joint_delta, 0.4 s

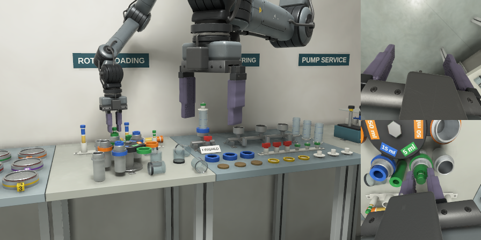R joints -15 52 -27 94 -47 -39 11, 237 -384 139, 0 1 -100, 95 -33 0, 25. L joints 13 2 4 87 6 -100 -10, 505 294 301, 0 0 -100, 0 -100 0, 94. Torso joints 756. Base. Camera 957 655 394, -71 -68 -18, -69 72 0

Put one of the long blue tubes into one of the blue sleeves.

R493512510523484497521504 L500499500500500500500500
